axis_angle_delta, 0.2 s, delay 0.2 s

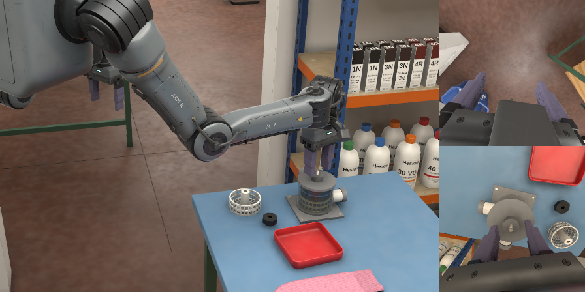R 556 -402 125, -1 0 -100, -96 27 1, 47. L 515 311 110, 0 0 -100, 0 -100 0, 94. Base. Camera -739 -1063 975, 70 52 -49, 61 -79 2

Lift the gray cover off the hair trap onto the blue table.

right position: 0.1 -0.1 -2.2; rotation: -0.01 -1.00 0.01 0.5
left position: 0.0 0.0 0.0
base: 0.0 0.0 0.0
